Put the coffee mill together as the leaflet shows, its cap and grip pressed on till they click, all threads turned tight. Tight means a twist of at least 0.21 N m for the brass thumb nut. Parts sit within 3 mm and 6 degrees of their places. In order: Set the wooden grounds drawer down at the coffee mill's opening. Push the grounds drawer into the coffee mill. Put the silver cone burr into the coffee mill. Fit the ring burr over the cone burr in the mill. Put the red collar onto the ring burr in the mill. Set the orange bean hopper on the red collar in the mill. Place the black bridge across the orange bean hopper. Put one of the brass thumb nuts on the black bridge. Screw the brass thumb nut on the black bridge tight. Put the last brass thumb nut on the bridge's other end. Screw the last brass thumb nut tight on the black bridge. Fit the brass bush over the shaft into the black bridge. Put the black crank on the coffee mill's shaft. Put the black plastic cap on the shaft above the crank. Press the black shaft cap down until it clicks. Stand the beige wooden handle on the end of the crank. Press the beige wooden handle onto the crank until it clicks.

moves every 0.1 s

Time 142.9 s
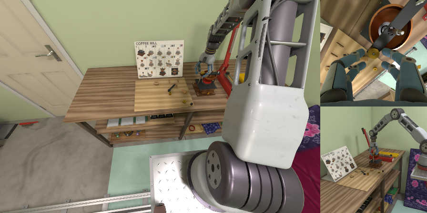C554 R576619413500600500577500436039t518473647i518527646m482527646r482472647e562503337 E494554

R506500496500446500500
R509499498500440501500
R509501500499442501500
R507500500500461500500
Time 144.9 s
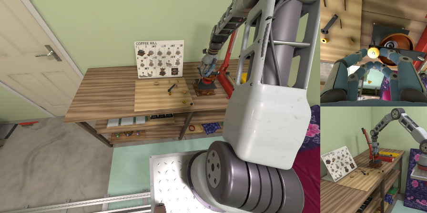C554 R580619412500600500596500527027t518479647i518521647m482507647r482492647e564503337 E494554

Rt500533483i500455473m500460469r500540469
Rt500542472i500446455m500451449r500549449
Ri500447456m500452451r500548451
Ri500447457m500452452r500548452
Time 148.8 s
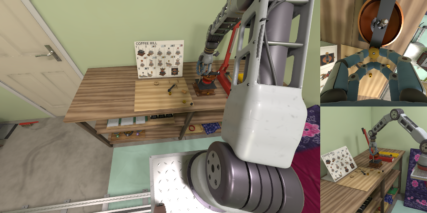C554 R575619415500600500534500406019t517483645i518518646m482504645r482496645e561504338 E494554

R498498502500517500500
R497499501500511500500t501538475i499446456
hold
hold
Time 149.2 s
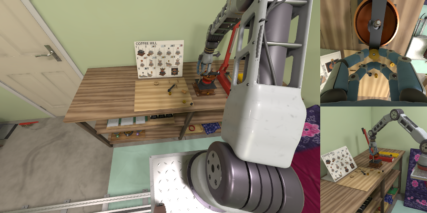C554 R575619416500600500522500402018t519484645i518518646m482504645r482496645e561504338 E494554

R500500500
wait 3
R500500500
hold
Rm500454453r500547452
Rr500546453
R500500500m500455453r500545453
hold
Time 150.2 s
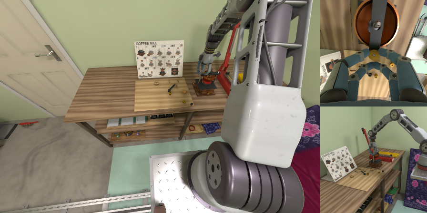C554 R576619416500600500522500402018t519484645i518518646m482504644r482496645e561505339 E494554

Rm500456454r500544454
Rm500457454r500543454
Rt498533477i500451459m500458454
Rt498518487i500458463m500459456
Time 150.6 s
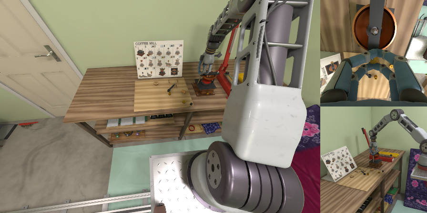C554 R578620416501600500521500402000t520502636i518507643m482502642r482496643e562505339 E494554

Rt499517487i500459463m500460457
Rt498512491i500464470m500465466r500536464
Rt498495501i500485490m500490490r500512488
Rt498474508i500513503m500521504r500480503
Rt498468509i500523505m500531506r500470505
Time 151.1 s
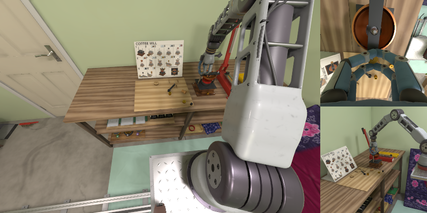C554 R578620415501600500521500402000t520500636i518508642m482506640r482493641e562505339 E494554

Rt498462509i500528506
Rt498462510i500516503m500515503r500485503
Rt498482504i500504501m500504501r500497501
Rt500503500i500498499m500499500r500502500
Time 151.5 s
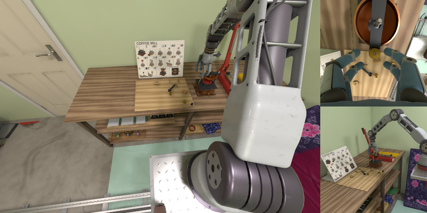C554 R576619416500600500521500402054t519462646i518532648m482533647r482467647e561505338 E494554

Rt500510499i500497499m500497500r500503500
Rt500509499r500503500
Rt500505500i500498500m500497500
Rt500503500r500502500
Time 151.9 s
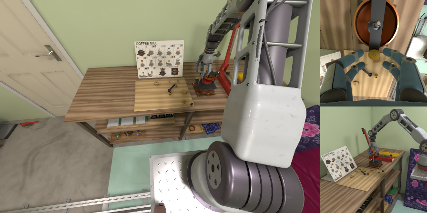C554 R576619416500600500521500402042t518471646i518529647m482530647r482470647e561505339 E494554

Ri500499500
Rm500499500r500502500
Rm500499500
Rm500499500
Ri500499500m500499500
Rt500501501i500499499m500499500r500501500
Rm500499500
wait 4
R499501500
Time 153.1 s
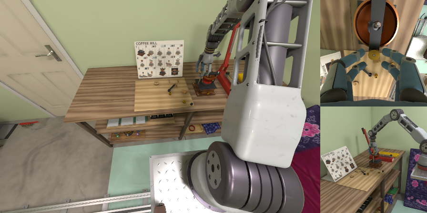C554 R576619416500600500521500402038t518473647i518527646m482527647r482473647e561505339 E494554

hold
hold
hold
R499486500
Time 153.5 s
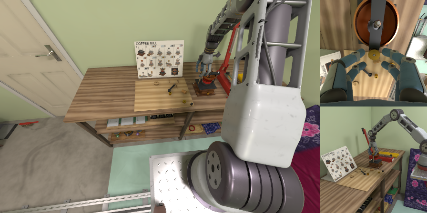C554 R576620416500600500521500402038t518473647i518527646m482527647r482473647e561505339 E494554

R497472499500497500500t500503500i500499500m500498500r500502500
R494467493500483500500t500506500i500495500m500495500r500505500
R491475487500467500500t500506500m500495500r500505500
R486485481500454500500i500495500m500495500r500505500
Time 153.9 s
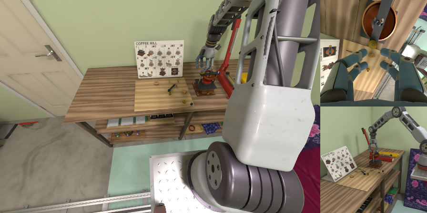C554 R573608412501600501551500414028t518479647i518523646m482523647r482477647e559498333 E494554

R483495478499446501500t500504499i500496499m500496499r500504499
R482500477499443501500t500510496i500487496m500486495r500514495
R482500477500442501500t500500499i500499500m500499500r500501500
R481499476500442501500t500497501
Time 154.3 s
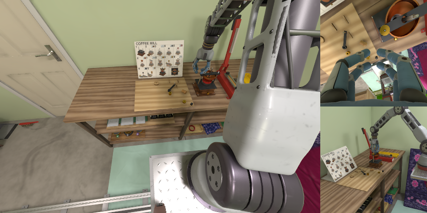C554 R565607403500600501597500477017t518484645i518517645m482516645r482484645e556491327 E494554

R481501476500442500500i500505502
R481506476499442500500t500498501
R482513477499442501500
R482528477499443501500
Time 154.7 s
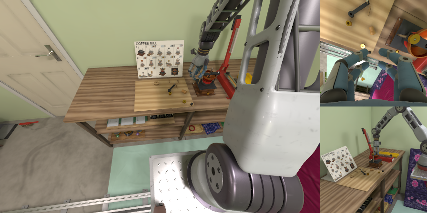C554 R557611393500600500583500556023t518480646i518520646m482520646r482480646e552486322 E494554

R482541477500445501500
R484553479500450500500
R486559482500456500500
R488561484500461501500
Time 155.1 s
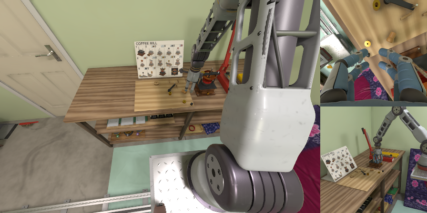C554 R551633385501600500528500596023t518480646i518520646m482520646r482480646e549492329 E494554

R489559485500465501500
R491549488500471500500
R493536491500479500500
R497519496500489500500
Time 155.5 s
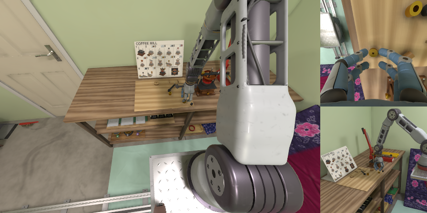C554 R547652381500600500492500600024t518480646i518520646m482520646r482480646e547503339 E494554

R499507499500496500500
hold
hold
R501506500
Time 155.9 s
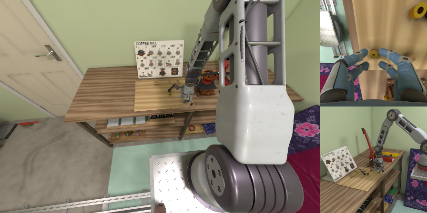C554 R547652381500600500490500600024t518480646i518520646m482520646r482480646e547504340 E494554

R501512500500501501500
R501516500
R500515500
R500510500
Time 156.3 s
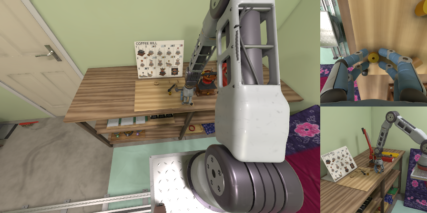C554 R547659381500600500491500600024t518480646i518520646m482520646r482480646e547509343 E494554

R500504500
hold
Rt500503500i500497500m500497500r500503500
Rt500505500i500496500m500495500r500505500
Ri500496500
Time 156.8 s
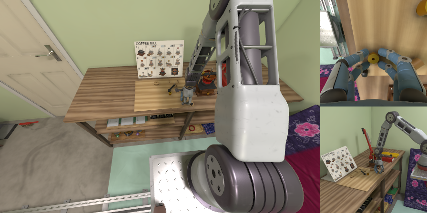C554 R547659381500600500491500600019t518483646i518518646m482518646r482483646e547510344 E494554

Rt500505500i500496500m500495500r500505500
Rt500505500i500496500m500495500r500505500
Rt500505500i500496500m500495500r500505500
Rt500505500i500496500m500495500r500505500
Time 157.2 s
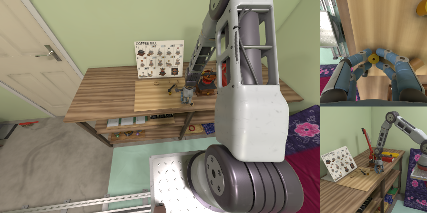C554 R547659381500600500491500600008t518489647i518513646m482512647r482488647e547510344 E494554

Rt500505500i500496500m500495500r500505500
Rt501500500i500495500m500499500r500505500
Rt500499500i500495500m500501500r500505500
Ri500495500
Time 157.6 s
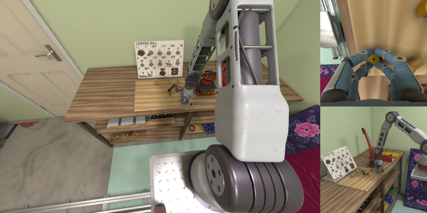C554 R547659381500600500491500600003t519491647i518509647m482510647r482493647e547509343 E494554

Rt500502499i500498499m500497499r500502499
Rt500508497i500490495m500488495r500511495
Rt500514493i500481490m500479490r500519489
Rt500517492i500476487m500475487r500524486
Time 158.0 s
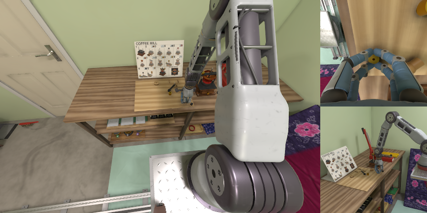C554 R547659381500600500491500600000t519494646i518506646m482507646r482495646e547510344 E494554

hold
hold
Rr500522487
hold
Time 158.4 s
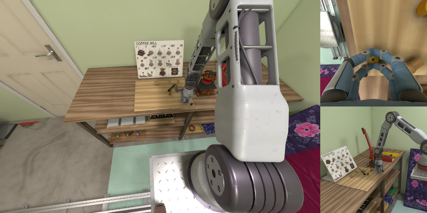C554 R547659381500600500491500600000t520497645i518503644m482503644r482497645e547510344 E494554

hold
R500487500
R500472500500499500500
R502454502500497500500t499513493
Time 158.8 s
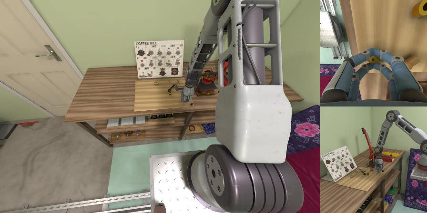C554 R547654380500600500490500600000t520497645i518503644m482503644r482497645e547505341 E494554

R504445504500495500500
R506438505500493500500
R507436505499491500500
R508436507499490500500
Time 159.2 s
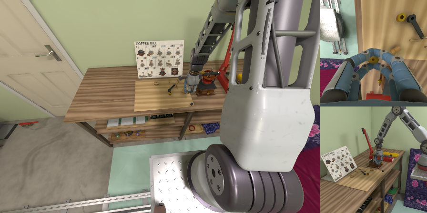C554 R550629382500600500481500598000t520497645i518503644m482503644r482497645e548490327 E494554

R510437509500487500500
R518441514500478500500
R526448520500468500500
R534463527499458500500
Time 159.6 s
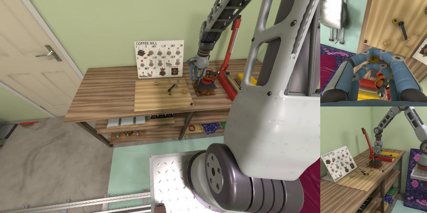C554 R557605388500600500452500588000t520497645i518503644m482503644r482497645e551481316 E494554

R539477531499451500500
R543490533500447501500
R543497533500445501500
R543500533500445500500
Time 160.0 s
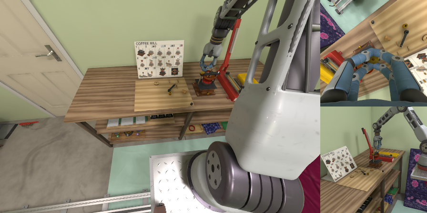C554 R572598399499600500410499543000t520497645i518503644m482503644r482497645e559487322 E494554

R542501534501446500500
R543501533501446500500
R542504533501446500500
R539513531500449500500
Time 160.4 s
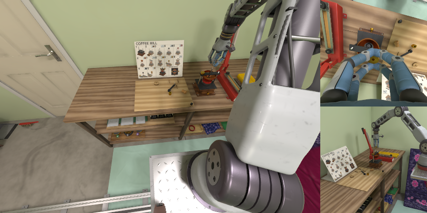C554 R591599414500600500409500458000t520497645i518503644m482503644r482497645e568498331 E494554

R535523527500455500500
R526530520501466500500
R517528513501477500500
R508517507501488500500
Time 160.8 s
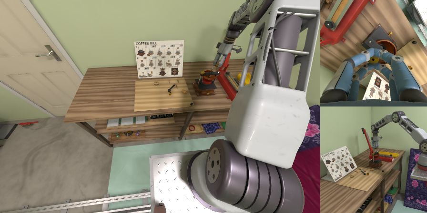C554 R603609423500600500441500419000t520497645i518503644m482503644r482497645e575512340 E494554

R503507503
hold
R500500500
R501500499
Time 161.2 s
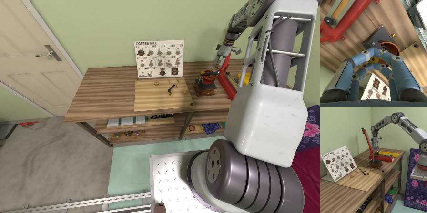C554 R604611424500600500444500417000t520497645i518503644m482503644r482497646e576513341 E494554

R506502496
R511505493
R514506490
R512506491
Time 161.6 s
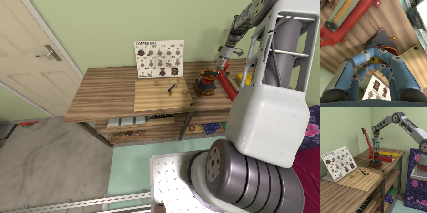C554 R608613421500600500444500417000t520497645i518503644m482503644r482497646e578513340 E494554

R508504494
hold
hold
hold
R500501500
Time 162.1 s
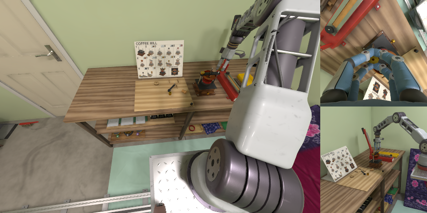C554 R610614420500600500444500417000t520497645i518503644m482503644r482497646e579513339 E494554

R500504500
R500506500
R500506500
R500505500
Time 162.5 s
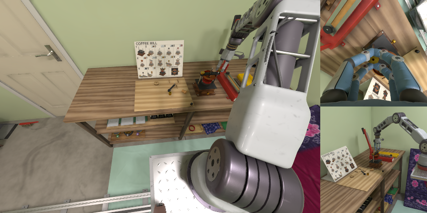C554 R610616420500600500444500417000t520497645i518503644m482503644r482497646e579514340 E494554

R500505500
R500506500
R500506500
R500506501
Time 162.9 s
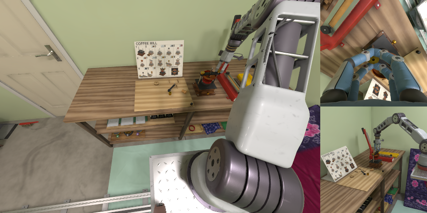C554 R610618420500600500444500417000t520498645i518503645m482503644r482497645e579515340 E494554

R500500500
hold
hold
R500500501
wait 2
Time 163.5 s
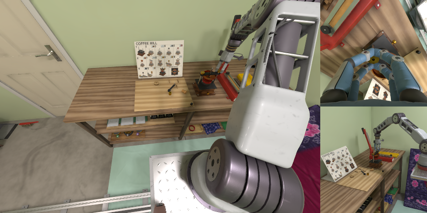C554 R610618420500600500444500417000t520498644i518503645m482503644r482497645e579515340 E494554

R499500501500504500500
R499500501499524500500
R499500501499547499500
R500500501500560499500
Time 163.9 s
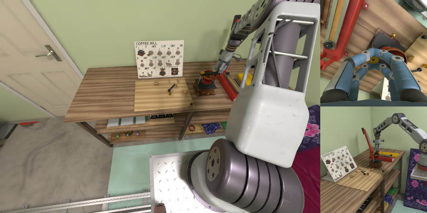C554 R609618420500600499414500449000t520498645i518504645m482503644r482497646e579515340 E494554

R500500501500563499500
R500500501500564499500
R499500500500563499500
R499500500500563499500
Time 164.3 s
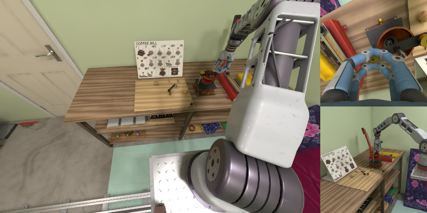C554 R609618420500600500406500535000t520497645i518503645m482503644r482497646e579515340 E494554

R500500500500563500500
R500500500500563500500
R500500500500563499500
R499500500499563499500
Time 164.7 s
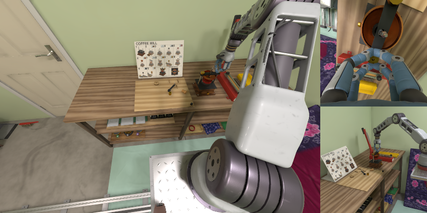C554 R610618420500600500468500595000t520497645i518503645m482503644r482497646e579515340 E494554

R499500500500563500500r500523487
R499500500500563500500
R499500499500563499500
R499500500500563499500i500480489
